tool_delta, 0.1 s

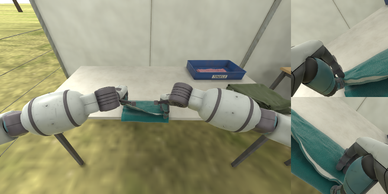R 113 518 494, -1 100 1, -7 -1 100, 41, tips 21 27 153, 30 89 154, 6 89 154. L -125 468 528, 0 95 31, 0 31 -95, 0, tips 22 -52 152, 29 -71 154, 6 -67 153. Base. Head 0 39. Camera 555, 0 63 78, 100 0 0

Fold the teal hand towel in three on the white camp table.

R498498500500499506501t500501500i500500500m500500500 Lt502480492i500515494m500503498 B500500500
